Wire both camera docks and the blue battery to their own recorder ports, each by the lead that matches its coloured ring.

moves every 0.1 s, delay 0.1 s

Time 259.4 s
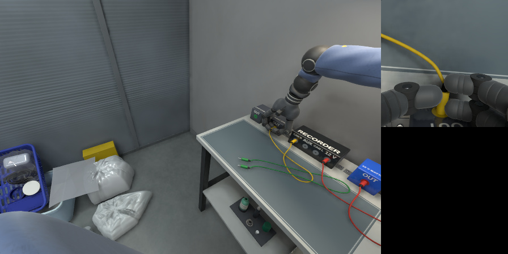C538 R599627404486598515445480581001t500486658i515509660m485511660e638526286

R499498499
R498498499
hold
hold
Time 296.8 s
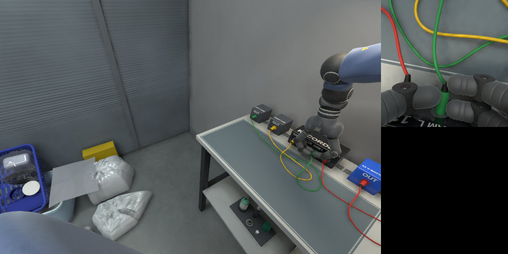C538 R623627361503599483442515580014t500481658i515517659m485517659e634496274

Rt500496501i500504501m500508501
Rt500498500i500503500m500504500
R499498500t500491501i500510500m500509500
R498496500t500491501m500507500
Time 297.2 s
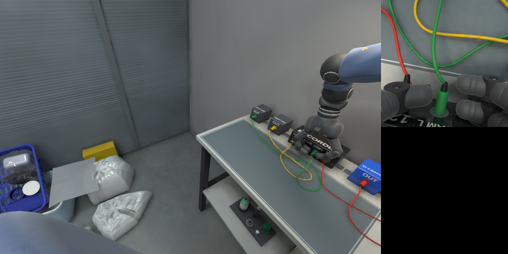C538 R623627361503599483443515580028t500474659i515524660m485525660e634496274

R497491500t500493500
R494484500
R487471497t500499499
R480459494502500500500e493476488
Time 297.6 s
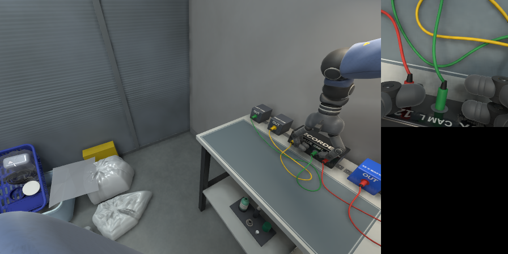C538 R621621360503599483443515580041t500467659i515531660m485531660e633492273

R475454489509500498500
R471456485517499497500
R470461481524499495500
R470465481529499495500e530483435
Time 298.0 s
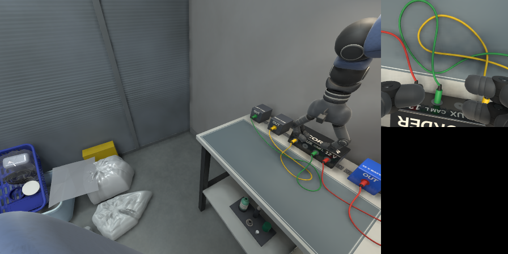C538 R610603356509599505442501582041t500467659i515531660m485531660e639480254

R470468483530499495500e526487439
R472470484527499496500e520492448
R476475486522499497500e512495462
R480478489516499498500
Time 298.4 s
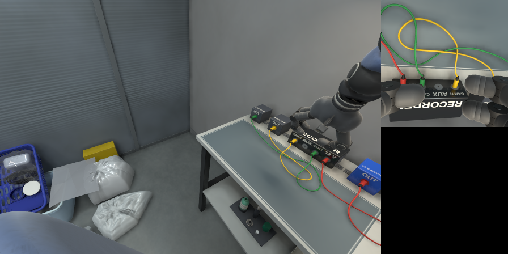C538 R599590350516589542440474576041t500467659i515531660m485531660e645475233

R486484493508499499500
R491489496503500500500
R495494499
R497498499500500500500
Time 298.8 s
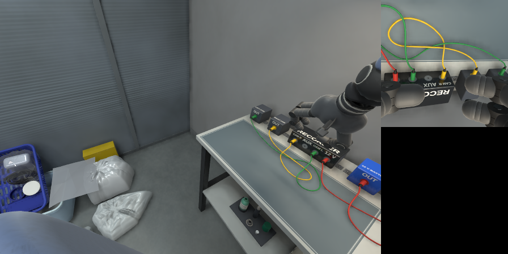C538 R595586349516585549440469574041t500467659i515531660m485531660e646473229

hold
R499499500
hold
hold
hold
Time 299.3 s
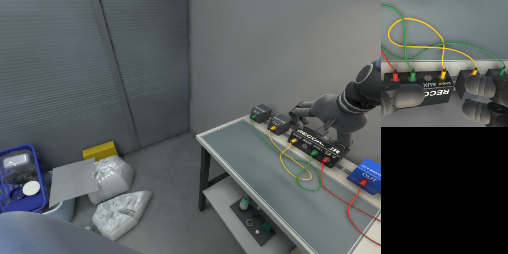C538 R595586349516585549440469573041t500467659i515531660m485531660e646473229

hold
hold
hold
hold
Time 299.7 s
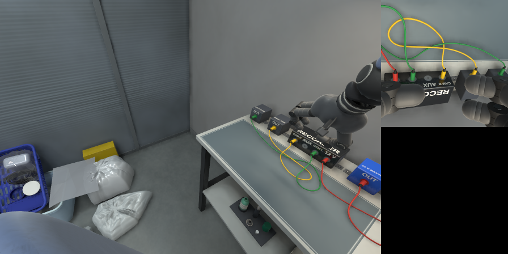C538 R595586349516585549440469573041t500467659i515531660m485531660e646473229

hold
hold
hold
hold
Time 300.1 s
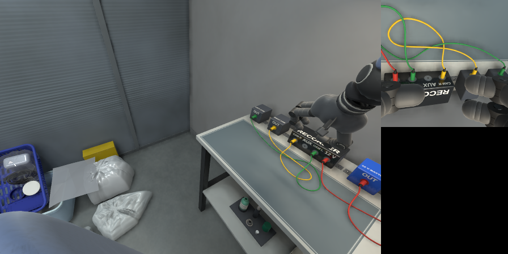C538 R595586349516585549440469573041t500467659i515531660m485531660e646473229

done
